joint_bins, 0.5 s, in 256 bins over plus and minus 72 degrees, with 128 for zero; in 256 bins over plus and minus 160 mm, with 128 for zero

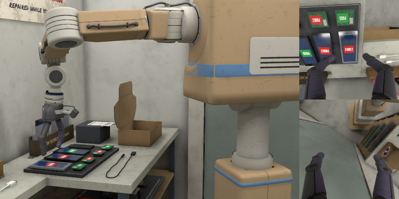R joints 160 16 -130 92 -84 64 54, 333 -236 476, 0 0 -100, 0 100 0, 126, tips 0 -74 146, 0 74 147. L joints 96 101 -115 101 -69 -10 57, 198 614 81, 5 9 -99, -85 53 0, 72, tips 0 44 146, 0 -44 147. Torso joints 611. Base. Camera -994 628 398, 95 -27 -14, -28 -96 0

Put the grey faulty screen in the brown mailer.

128 128 128 128 128 128 128 255 128 128 128 128 128 128 126 127 125 125 133 129 128 145 128 128 128 128 128 128 128 128 128 128
